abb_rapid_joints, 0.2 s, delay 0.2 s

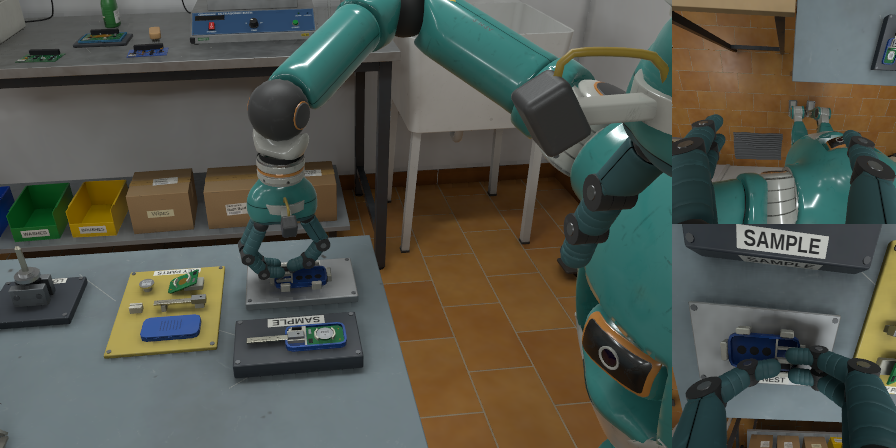R joints 139 82 -109 114 106 -73 46, 485 -245 21, 3 1 -100, 99 16 3, 5, tips 0 -12 130, 12 10 130, -12 11 131. L joints 164 86 -76 114 -37 115 -13, 301 219 310, 0 0 -100, 0 -100 0, 126, tips 0 75 145, 12 -74 147, -12 -74 147. Torso joints 355. Base. Camera 467 421 507, -7 -85 -53, -100 9 -2
T_ROB_R: MoveAbsJ [138.7,82.0,-108.5,113.9,105.9,-73.0,45.5], vmax, fine, tool0;
T_ROB_R: g_MoveTo 5.3;
T_ROB_R: Set_thumb [0.0,-11.9,129.6];
T_ROB_R: Set_index [11.5,9.7,130.3];
T_ROB_R: Set_middle [-11.5,11.3,131.5];
T_ROB_L: MoveAbsJ [163.8,86.0,-76.0,114.0,-37.5,115.1,-13.4], vmax, fine, tool0;
T_ROB_L: g_MoveTo 126.1;
T_ROB_L: Set_thumb [0.0,75.1,145.4];
T_ROB_L: Set_index [11.5,-74.1,146.5];
T_ROB_L: Set_middle [-11.5,-74.1,146.5];
Set_torso [355.3];
Set_base [0.0,0.0,0.0];

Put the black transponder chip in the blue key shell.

T_ROB_R: g_MoveTo 0.7;
T_ROB_R: Set_thumb [0.0,-9.0,128.5];
T_ROB_R: Set_index [11.5,6.6,129.4];
T_ROB_R: Set_middle [-11.5,6.8,129.7];
Set_base [-0.1,0.2,0.0];
